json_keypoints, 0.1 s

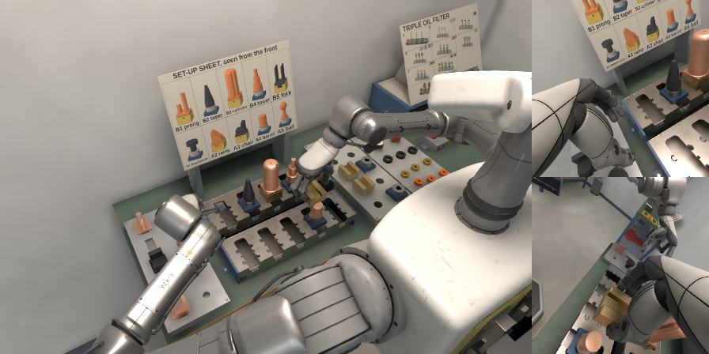R 464 -48 203, 0 0 -100, 0 100 0, 46, tips 13 19 134, 25 81 135, 7 82 135, -11 47 60. L 537 242 167, -2 -27 -96, -99 11 -1, 53, tips 13 -16 134, 25 -85 135, 7 -86 135, -11 -43 71. Base. Camera -81 415 975, 61 -35 -71, -50 -86 0
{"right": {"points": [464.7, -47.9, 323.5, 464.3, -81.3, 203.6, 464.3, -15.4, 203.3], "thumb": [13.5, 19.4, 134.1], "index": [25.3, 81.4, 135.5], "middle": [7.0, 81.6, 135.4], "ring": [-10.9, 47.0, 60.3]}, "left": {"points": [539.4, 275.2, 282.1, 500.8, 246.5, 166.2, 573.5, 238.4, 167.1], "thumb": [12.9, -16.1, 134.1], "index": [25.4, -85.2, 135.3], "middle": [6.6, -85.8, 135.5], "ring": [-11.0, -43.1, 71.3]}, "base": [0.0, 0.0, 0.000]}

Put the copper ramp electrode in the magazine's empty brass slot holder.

{"right": {"points": [469.6, 4.8, 302.0, 469.9, -20.3, 181.9, 469.8, 30.7, 182.0], "thumb": [15.4, 51.3, 125.1], "index": [23.7, 64.3, 131.7], "middle": [6.4, 65.5, 130.4], "ring": [-10.9, 46.4, 60.4]}, "left": {"points": [510.4, 310.1, 262.5, 472.6, 291.1, 144.4, 545.5, 285.5, 144.6], "thumb": [12.4, -15.9, 134.6], "index": [25.3, -85.3, 135.3], "middle": [6.5, -86.4, 135.7], "ring": [-11.0, -43.1, 71.4]}, "base": [-0.1, -0.1, 0.000]}
